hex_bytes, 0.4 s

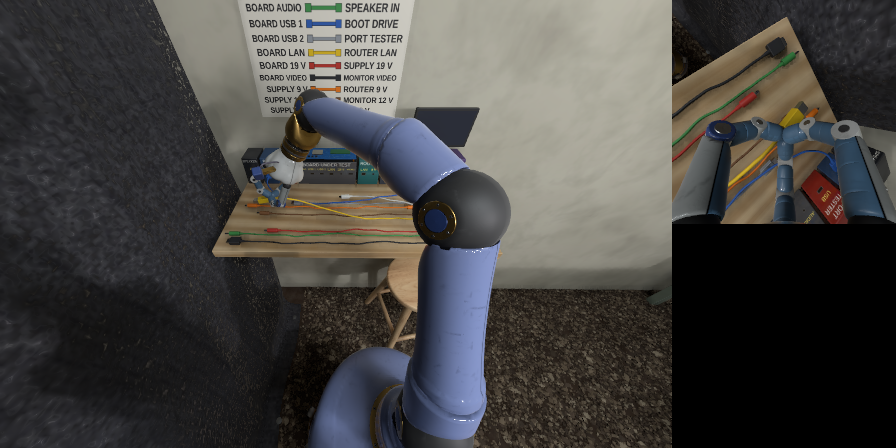R -173 358 467, -52 86 2, -38 -25 89, 1, tips 0 -9 132, 7 3 129, -7 6 133. Base. Head 0 44. Camera 440, 0 69 72, 100 0 0

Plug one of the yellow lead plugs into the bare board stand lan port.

B7A95E79C7D97AD8BCFFF8008147F97F07F07F681B7F27F7800800800800800
